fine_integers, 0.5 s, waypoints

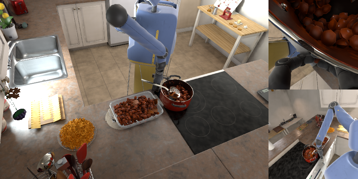R 409 126 7, 0 0 -100, 99 -13 0, 0, tips 0 -8 158, 15 3 160, -15 23 160. Base. Camera 1519 129 1093, -69 -12 -71, -21 98 4
40895,12597,670,-23564,-20750,-71,0,0,-754,15810,1517,256,15967,-1517,2271,15991,0,0,0

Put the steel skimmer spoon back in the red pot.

40927,12612,1408,-23556,-20743,-74,27,0,-695,15729,1517,79,15859,-1517,2007,15937,5,7,-1
